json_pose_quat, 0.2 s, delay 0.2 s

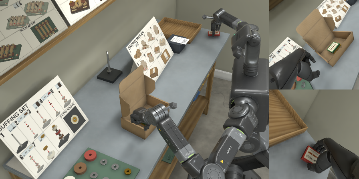R 253 -884 25, 0 0 -100, 17 -99 0, 50, tips 16 13 124, 21 77 126, 4 78 125, -13 78 122, -27 74 109. L 468 298 160, 11 -9 -99, -77 62 -14, 18, tips 15 -24 125, 15 -70 126, 6 -44 74, -10 -40 66, -22 -39 60. Base. Camera 176 1227 1177, 25 -73 -64, -96 -29 -4
{"right": {"position": [0.253, -0.884, 0.025], "rotation": [0.000, 0.996, 0.086, -0.002], "gripper": 0.050, "thumb": [0.016, 0.013, 0.124], "index": [0.021, 0.077, 0.126], "middle": [0.004, 0.078, 0.125], "ring": [-0.013, 0.078, 0.122], "little": [-0.027, 0.074, 0.109]}, "left": {"position": [0.468, 0.298, 0.160], "rotation": [0.033, -0.429, 0.901, -0.065], "gripper": 0.018, "thumb": [0.015, -0.024, 0.125], "index": [0.015, -0.070, 0.126], "middle": [0.006, -0.044, 0.074], "ring": [-0.010, -0.040, 0.066], "little": [-0.022, -0.039, 0.060]}, "base": [0.000, 0.000, 0.000]}

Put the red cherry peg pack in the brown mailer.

{"right": {"position": [0.255, -0.867, 0.074], "gripper": 0.035, "thumb": [0.016, 0.031, 0.122], "index": [0.021, 0.067, 0.124], "middle": [0.004, 0.071, 0.124], "ring": [-0.013, 0.076, 0.121], "little": [-0.027, 0.073, 0.109]}, "left": {"position": [0.468, 0.299, 0.160], "middle": [0.006, -0.043, 0.074], "little": [-0.021, -0.039, 0.060]}}
